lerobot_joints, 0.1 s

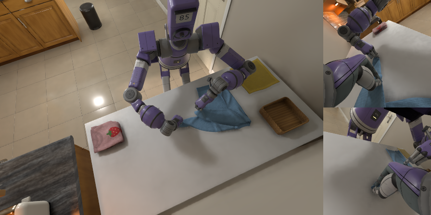R joints 104 31 -80 75 112 -91 -96, 487 -91 814, 0 1 -100, -76 65 1, 0, tips 16 40 123, 17 55 124, 7 45 63, -10 44 56. L joints 78 50 -48 129 72 -73 -1, 420 82 877, 1 0 -100, -42 91 -1, 0, tips 15 -41 123, 17 -55 124, 7 -45 63, -10 -43 56. Torso joints 353. Base. Camera 888 -149 1833, -47 -2 -88, 13 99 -9
{"right_j1.pos": 103.6, "right_j2.pos": 30.6, "right_j3.pos": -79.9, "right_j4.pos": 75.2, "right_j5.pos": 112.0, "right_j6.pos": -90.5, "right_j7.pos": -96.4, "right_grip.pos": 0, "right_thumb_x.pos": 15.8, "right_thumb_y.pos": 39.6, "right_thumb_z.pos": 123.1, "right_index_x.pos": 16.7, "right_index_y.pos": 55.0, "right_index_z.pos": 124.1, "right_middle_x.pos": 6.8, "right_middle_y.pos": 44.9, "right_middle_z.pos": 63.1, "right_ring_x.pos": -9.9, "right_ring_y.pos": 43.5, "right_ring_z.pos": 55.5, "left_j1.pos": 77.6, "left_j2.pos": 50.3, "left_j3.pos": -47.5, "left_j4.pos": 128.5, "left_j5.pos": 72.1, "left_j6.pos": -73.0, "left_j7.pos": -0.8, "left_grip.pos": 0, "left_thumb_x.pos": 15.1, "left_thumb_y.pos": -40.9, "left_thumb_z.pos": 122.8, "left_index_x.pos": 16.7, "left_index_y.pos": -55.0, "left_index_z.pos": 123.9, "left_middle_x.pos": 6.5, "left_middle_y.pos": -45.2, "left_middle_z.pos": 62.7, "left_ring_x.pos": -10.1, "left_ring_y.pos": -43.1, "left_ring_z.pos": 55.5, "t1.pos": 353.5, "forward.pos": 0.0, "left.pos": 0.0, "turn_left.pos": 0.0}

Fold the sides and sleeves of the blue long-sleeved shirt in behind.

{"right_j1.pos": 103.4, "right_j2.pos": 30.5, "right_j3.pos": -80.1, "right_j4.pos": 75.0, "right_j5.pos": 111.8, "right_j6.pos": -90.4, "right_j7.pos": -96.6, "right_grip.pos": 0, "right_thumb_x.pos": 19.7, "right_thumb_y.pos": 72.4, "right_thumb_z.pos": 105.1, "right_index_x.pos": 22.6, "right_index_y.pos": 24.0, "right_index_z.pos": 106.0, "right_middle_x.pos": 6.8, "right_middle_y.pos": 45.0, "right_middle_z.pos": 63.1, "right_ring_x.pos": -9.8, "right_ring_y.pos": 43.5, "right_ring_z.pos": 55.5, "left_j1.pos": 77.9, "left_j2.pos": 53.1, "left_j3.pos": -45.4, "left_j4.pos": 132.7, "left_j5.pos": 71.9, "left_j6.pos": -74.6, "left_j7.pos": 5.8, "left_grip.pos": 0, "left_thumb_x.pos": 19.6, "left_thumb_y.pos": -72.6, "left_thumb_z.pos": 105.7, "left_index_x.pos": 22.5, "left_index_y.pos": -25.0, "left_index_z.pos": 106.6, "left_middle_x.pos": 6.5, "left_middle_y.pos": -45.0, "left_middle_z.pos": 62.9, "left_ring_x.pos": -10.1, "left_ring_y.pos": -42.9, "left_ring_z.pos": 55.6, "t1.pos": 353.4, "forward.pos": 0.0, "left.pos": 0.0, "turn_left.pos": 0.0}
